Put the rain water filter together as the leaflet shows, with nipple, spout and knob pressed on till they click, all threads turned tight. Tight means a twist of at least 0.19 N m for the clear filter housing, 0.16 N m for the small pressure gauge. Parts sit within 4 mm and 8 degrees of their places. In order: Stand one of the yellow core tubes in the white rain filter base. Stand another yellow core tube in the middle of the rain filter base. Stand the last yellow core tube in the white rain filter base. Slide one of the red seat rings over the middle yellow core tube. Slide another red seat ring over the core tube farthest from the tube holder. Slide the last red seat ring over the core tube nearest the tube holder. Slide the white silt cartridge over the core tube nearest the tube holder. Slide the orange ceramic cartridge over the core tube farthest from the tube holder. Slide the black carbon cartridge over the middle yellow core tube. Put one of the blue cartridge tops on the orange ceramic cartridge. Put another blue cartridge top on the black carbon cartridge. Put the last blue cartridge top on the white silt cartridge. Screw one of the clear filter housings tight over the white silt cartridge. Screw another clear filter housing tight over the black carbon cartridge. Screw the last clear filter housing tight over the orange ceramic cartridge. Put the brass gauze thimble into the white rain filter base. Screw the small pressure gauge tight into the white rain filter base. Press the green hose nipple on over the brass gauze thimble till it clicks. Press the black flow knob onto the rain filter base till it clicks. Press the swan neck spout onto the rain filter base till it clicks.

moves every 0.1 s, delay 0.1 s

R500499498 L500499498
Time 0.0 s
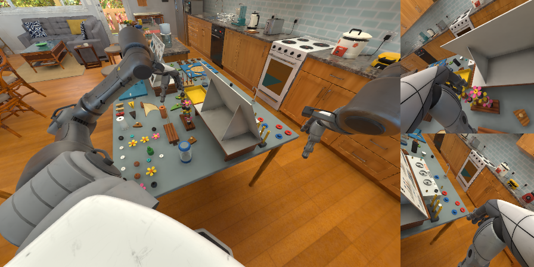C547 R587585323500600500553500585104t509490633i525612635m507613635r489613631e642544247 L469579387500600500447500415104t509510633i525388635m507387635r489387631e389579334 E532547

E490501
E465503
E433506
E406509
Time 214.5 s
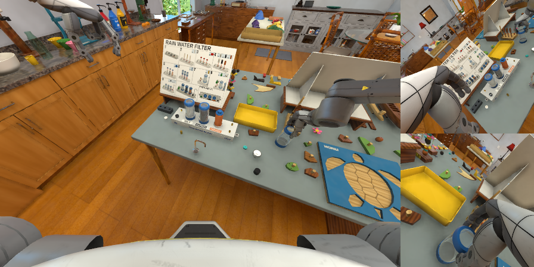C550 R608619357500600500534500594051t513517634i526585635m507585635r489544569e642515278 L424539365500600500430500429061t512488634i526410635m506410635r489457571e362501273 E500550

R475473506t501516498r500500497
R463470510t501516498i499491499r500500497
R457468513t501517498r500501497
R457468513t501517498r500501497e479483526
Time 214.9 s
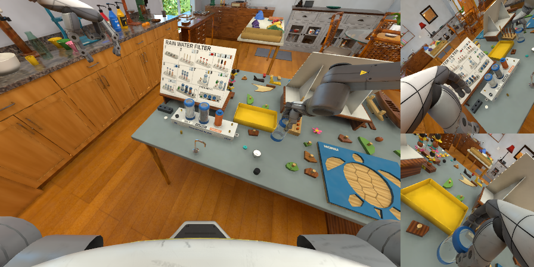C550 R596608361500600500534499594051t513517634i526584635m507584635r489544565e639512281 L424539365500600500430500429061t512488634i526410635m506410635r489457571e362502273 E500550

R457469512t501517498r500501497e477482526
R457469512t501517497r500501497e476484525
R457470512t501517497e474485525
R457471512t501517497r500501499e472485525
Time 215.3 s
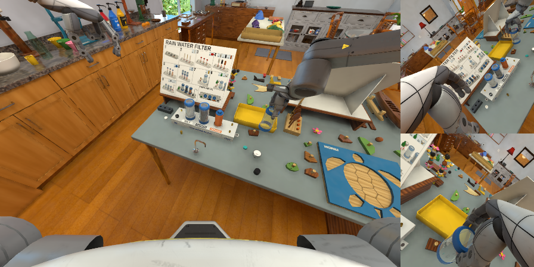C550 R578595366501600500534500594051t513517634i526584635m507584635r489545561e630504291 L424539365500600500430500429061t512488634i526410635m506410635r489457571e362501273 E500550

R456473512t501517498r500501499e470485525
R455474513t501517498e468486525
R454476513t501517498e466488525
R453478513t501517497e464490525
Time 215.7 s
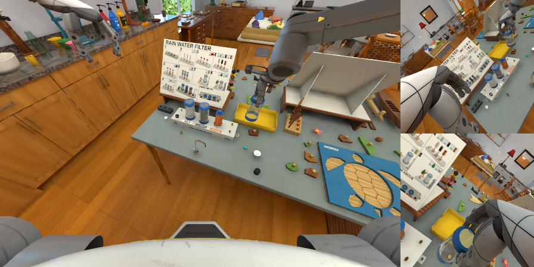C550 R559584372501600500534500594051t513517634i526584635m507584635r489546560e617498301 L424539365500600500430500429061t512488634i526410635m506410635r489457571e362502273 E500550

R452481513t501517497e461492525
R451484513t501517497e459494524
R451490514t501517497e457498524
R453496514t501517498e458502523
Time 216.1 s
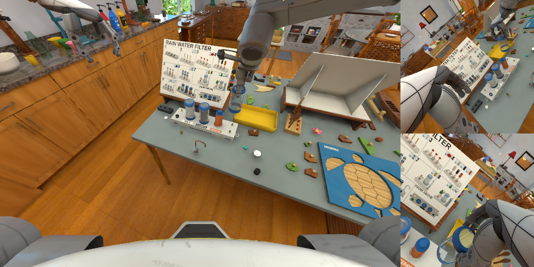C550 R537577378501600500534500594051t513517634i526584635m507584635r489546560e601494311 L424539365500600500430500429061t512488634i526410635m506410635r489457571e362501273 E500550

R466506509t501517498e469506519
R482514504t501517498e481509514
R495512501t501517497m500493499
Rt501517497
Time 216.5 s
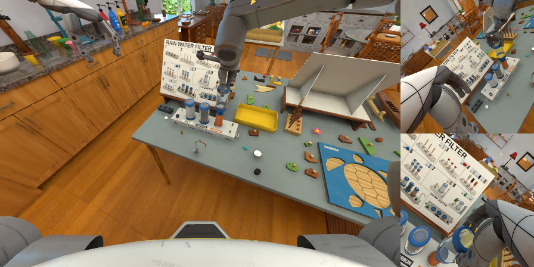C550 R525580382501600500534500594051t513517634i526584635m507584635r489546560e588495319 L425539364500600500430500429061t512488634i526410635m506410635r489457571e362501272 E500550

Rt501517497
Rt501516497m500492498
Rt501516497
Rt501516497
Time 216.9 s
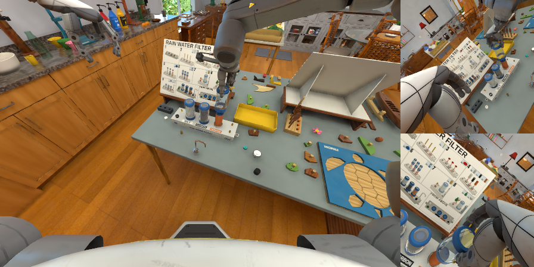C550 R525581382501600500534500594051t513517634i526584635m507584635r489546560e587496319 L424539364500600500430500429061t512488634i526410635m506410635r489457571e362502272 E500550

R502499499t501517498
R503499498t501517498
Rt501517498
Rt501517498
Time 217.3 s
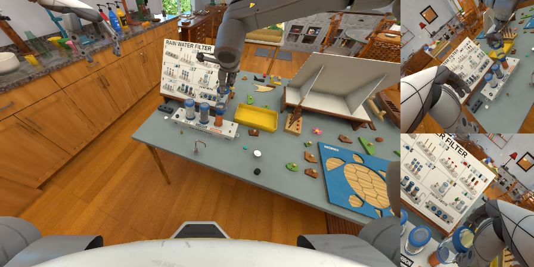C550 R525581382500600500534500594051t513517634i526584635m507584635r489546560e587496319 L424539364500600500430500429061t512488634i526410635m506410635r489457571e362502272 E500550

Rt501517498
Rt501517497
R501501499500500502500t501517497
R502504499499500503500t501517497
R502507498499500503500t501517498
